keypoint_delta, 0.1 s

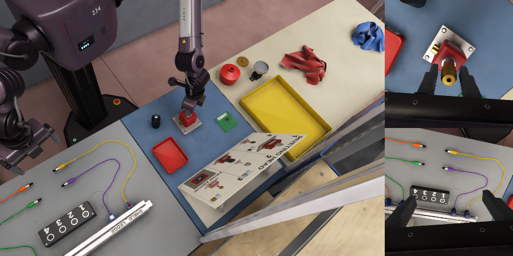R -330 762 255, 0 100 0, 60 0 80, 110. L 117 947 538, 0 100 1, 40 -1 92, 35. Base. Camera 1061, 12 90 43, 99 -13 0

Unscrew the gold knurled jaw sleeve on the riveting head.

R500500500501500500501500501 L500500500487501468515500532 B500500500
